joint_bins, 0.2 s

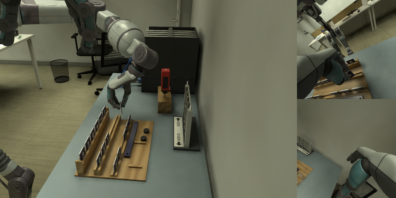R joints 16 124 23 119 102 -58 45, 605 -339 1339, 0 0 -100, 100 0 0, 119, tips 21 -14 152, 30 130 154, 6 130 155. L joints 107 44 -103 94 118 -91 -121, 601 208 904, 1 0 -100, 98 22 1, 0, tips 21 -48 153, 29 -68 155, 6 -68 155. Torso joints 489. Base. Camera 808 -720 1433, -7 88 -47, 100 8 0

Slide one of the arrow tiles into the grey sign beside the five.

128 128 128 128 128 128 128 255 128 128 128 128 128 128 128 128 128 130 129 131 121 139 136 146 0 128 128 128 128 128 128 128 128 128 127 128 128 128
